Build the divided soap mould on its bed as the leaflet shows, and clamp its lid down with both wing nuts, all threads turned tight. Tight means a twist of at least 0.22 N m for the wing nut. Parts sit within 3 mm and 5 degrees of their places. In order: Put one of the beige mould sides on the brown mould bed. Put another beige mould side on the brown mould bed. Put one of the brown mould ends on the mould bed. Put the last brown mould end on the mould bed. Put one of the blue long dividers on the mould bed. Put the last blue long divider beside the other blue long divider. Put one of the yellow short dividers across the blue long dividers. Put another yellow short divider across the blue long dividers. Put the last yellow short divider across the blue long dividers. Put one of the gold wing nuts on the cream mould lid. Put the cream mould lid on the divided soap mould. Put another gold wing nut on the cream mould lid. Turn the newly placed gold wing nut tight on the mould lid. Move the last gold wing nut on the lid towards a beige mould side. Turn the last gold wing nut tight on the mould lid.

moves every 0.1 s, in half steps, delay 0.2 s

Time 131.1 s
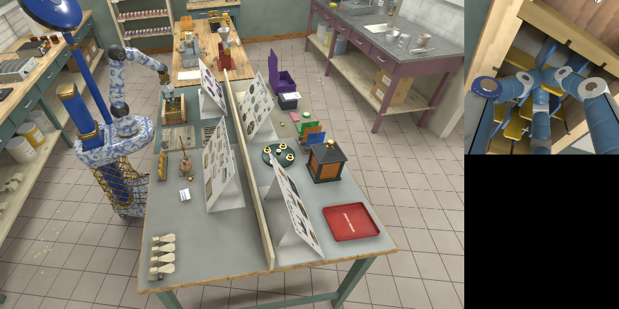C544 R377752659504600499599497516002t500493645i508504647m491504647e333640611

Rt500492502m496503500
Rt500491502m497502500
R500496500t500491503m499501500
R500468500t500491503
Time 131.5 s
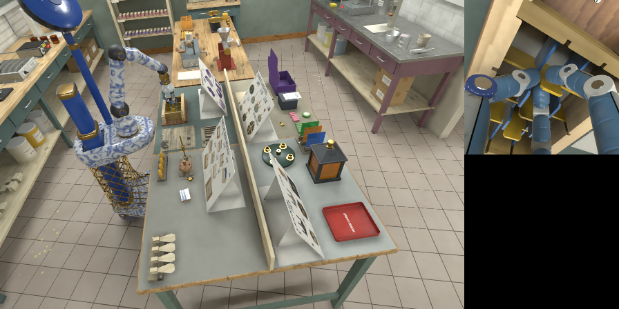C544 R377752659504600499599497516010t500489645i512507647m487507647e333640611

R500434500
R500414500t500502500
R500412500t500505499
R502412499
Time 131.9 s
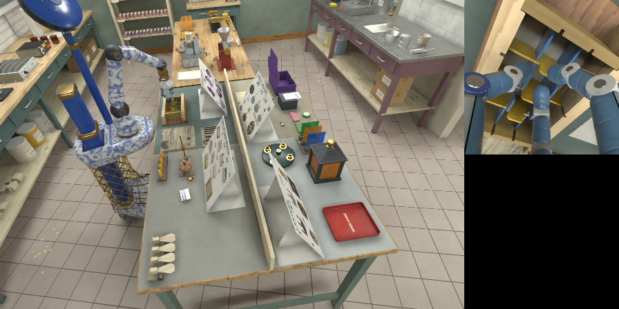C544 R376742659504600500599496516018t500480648i513508647m487507647e330639608

R502410499
R500408500
R501408502
R501410502
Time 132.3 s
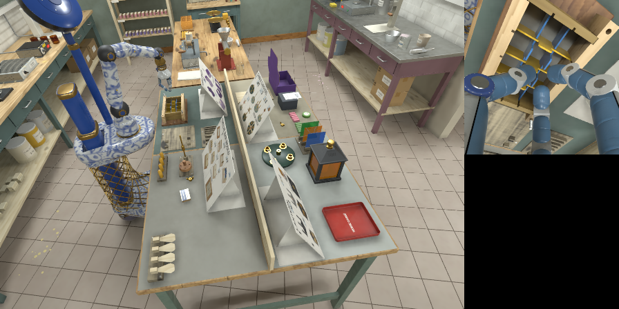C544 R377723659504600500599496516015t500485647i513508647m487507647e323637603

R500410500
R500410500
R503410501
R503422501
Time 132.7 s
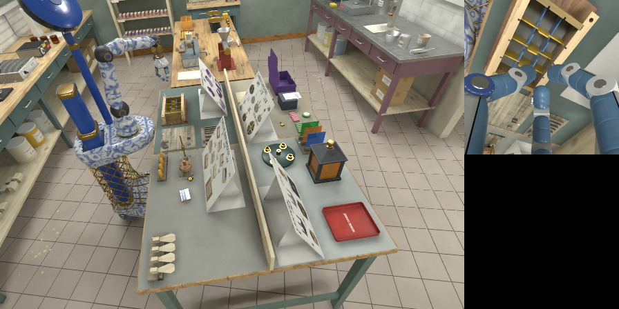C544 R376703659504600500599496516015t500485647i513508647m487507647e320636600

R500438500
R500464500
hold
hold
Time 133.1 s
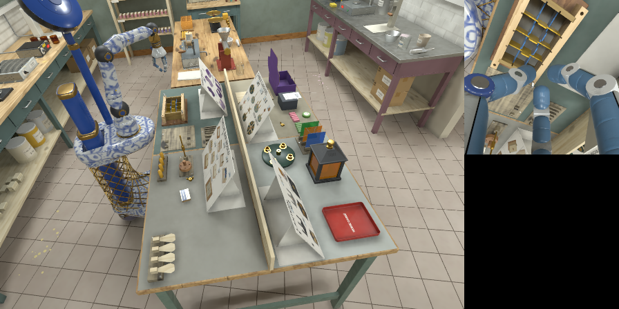C544 R376688659504600500599496516015t500485647i513508647m487507647e320636600

R500500500
hold
B500499500
B499496500
B498493499
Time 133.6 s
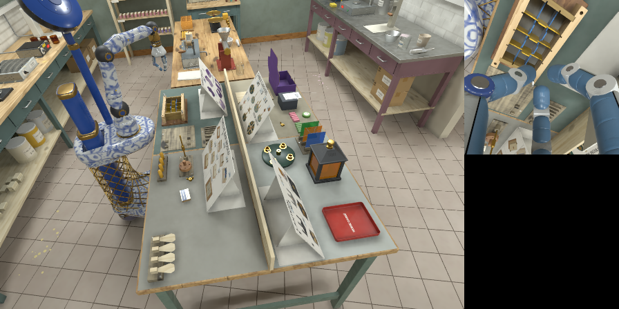C544 R376687659503600500599497516015t500485647i513508647m487507647e320637601

B497491498
B497488498
B496485498
B496483498
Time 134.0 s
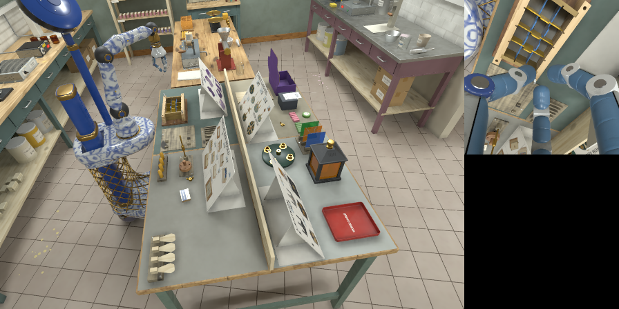C544 R377687656503600499599497516015t500485647i513508647m487507647e321637598

B495480498
B494477497
B493475496
B493473496
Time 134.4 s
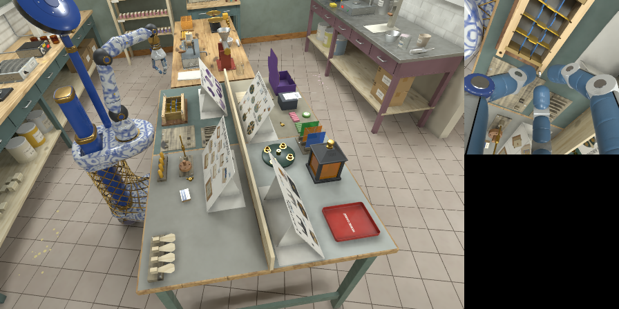C544 R378688647503600499599497515015t500485647i513508647m487507647e322637590

B492470497
B492468496
B491465495
B490463495
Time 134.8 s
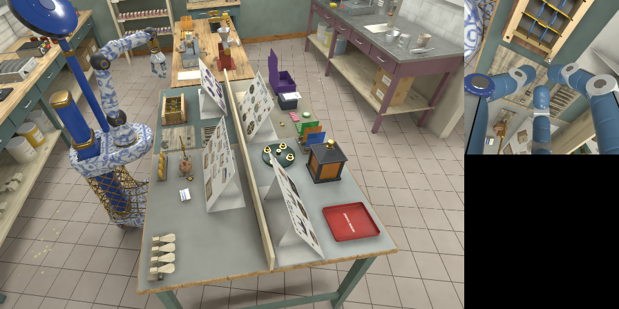C544 R380688634503600499599497514015t500485647i513508647m487507647e323637578

B490462495
B489460495
B489457495
B488455494
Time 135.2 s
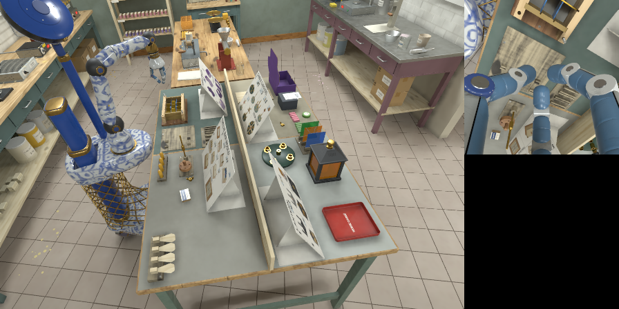C544 R382687616503600499599497512015t500485647i513508647m487507647e324637561

B488454494
B487452494
B487451493
B487450493
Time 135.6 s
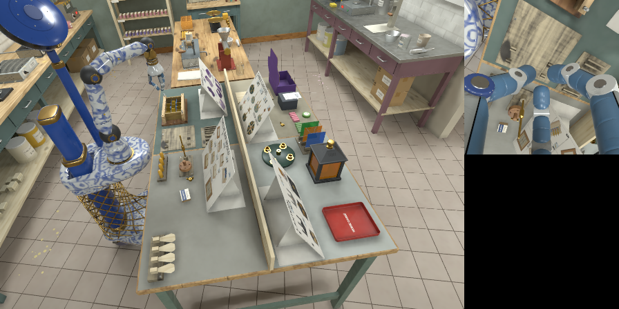C544 R385687594503600499599497511015t500485647i513508647m487507647e325637541

B487449493
B486447493
B486447493
B485446493
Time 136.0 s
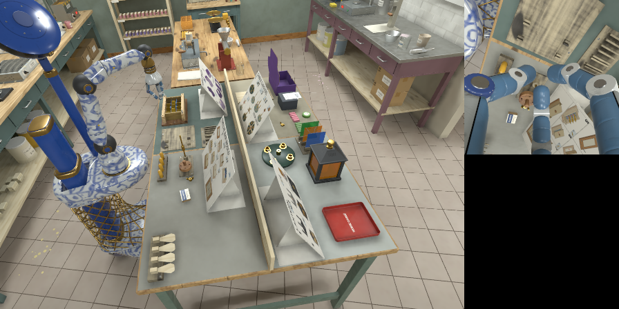C544 R387687569503600499600497508015t500485647i513508647m487507647e327637518

B485444493
B485444493
B485444493
B485444492
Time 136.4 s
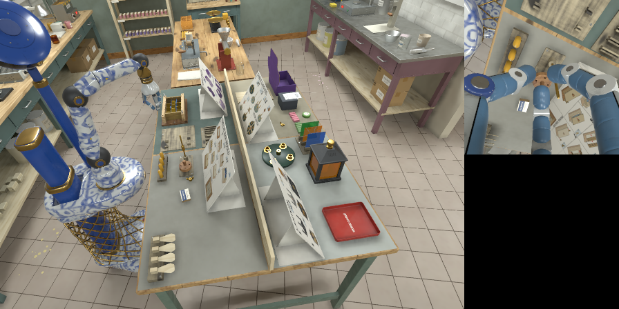C544 R389687543503600499600497506015t500485647i513508647m487507647e327637493

B485443492
B485443493
B485443493
B485443492
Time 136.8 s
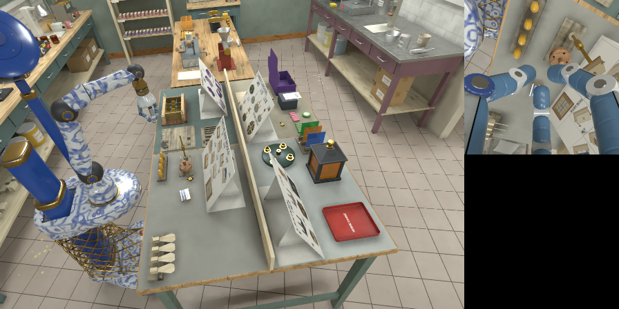C544 R390687516503600499600497504015t500485647i513508647m487507647e327637467

B485444492
B485444493
B485445493
B485445493
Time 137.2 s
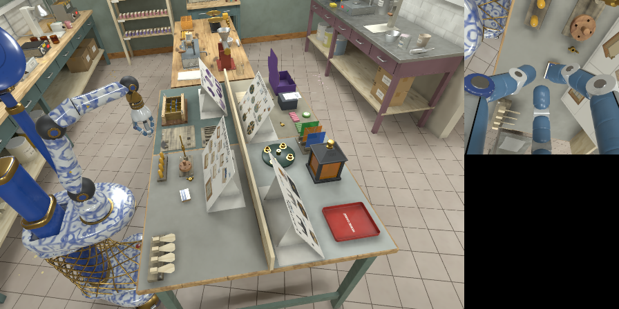C544 R391688488503600499600497502015t500485647i513508647m487507647e327637441

B486446493
B486447493
B487449493
B487451493
